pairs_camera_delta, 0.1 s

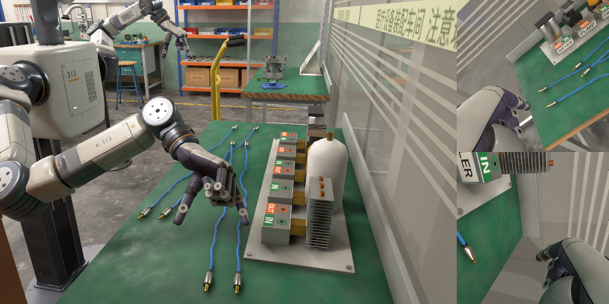R -28 117 591, -3 90 -43, 100 -1 -8, 72, tips 15 -12 123, 15 105 124, 6 44 75, -10 40 67, -22 39 59. L -206 -393 1381, 0 92 38, -98 -8 20, 71, tips 15 12 123, 15 -104 124, 6 -44 75, -10 -40 66, -21 -39 59. Base. Camera 1278, 0 -92 -38

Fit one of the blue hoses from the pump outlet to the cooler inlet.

R: position x=-9 y=+7 z=+4 rotation rx=+3.3 ry=+1.1 rz=+1.8 grip=+1 thumb thumb_x=+0 thumb_y=+0 thumb_z=+0 index index_x=+0 index_y=+0 index_z=+1 middle middle_x=+0 middle_y=+0 middle_z=+0 ring ring_x=+0 ring_y=+0 ring_z=+0 little little_x=+0 little_y=+0 little_z=+1 | L: position x=+0 y=+0 z=+0 grip=+1 thumb thumb_x=+0 thumb_y=+0 thumb_z=+0 index index_x=+1 index_y=-2 index_z=+0 middle middle_x=+0 middle_y=+0 middle_z=+0 ring ring_x=+0 ring_y=+0 ring_z=+0 little little_x=+0 little_y=+0 little_z=+0 | base forward=+0 left=+0 turn_left=+0.0
